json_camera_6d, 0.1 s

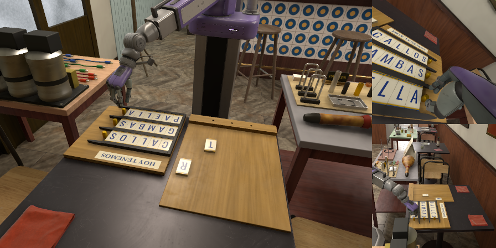R -245 -87 944, -2 82 57, -53 47 -71, 22, tips 15 29 122, 23 66 123, 6 66 123, -9 31 76, -18 32 67. Base. Camera 545, 3 -82 -57
{"arm": {"position": [-0.245, -0.087, 0.944], "rotation": [0.850, 0.316, -0.422, -0.527, 0.473, -0.706], "gripper": 0.022, "thumb": [0.015, 0.029, 0.122], "index": [0.023, 0.066, 0.123], "middle": [0.006, 0.066, 0.123], "ring": [-0.009, 0.031, 0.076], "little": [-0.018, 0.032, 0.067]}, "base": [0.000, 0.000, 0.000]}

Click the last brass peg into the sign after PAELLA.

{"arm": {"position": [-0.244, -0.107, 0.931], "rotation": [0.850, 0.315, -0.422, -0.527, 0.473, -0.706], "gripper": 0.039, "thumb": [0.015, 0.020, 0.122], "index": [0.023, 0.075, 0.123], "middle": [0.006, 0.075, 0.123], "ring": [-0.009, 0.031, 0.078], "little": [-0.018, 0.033, 0.069]}, "base": [0.000, 0.000, 0.000]}
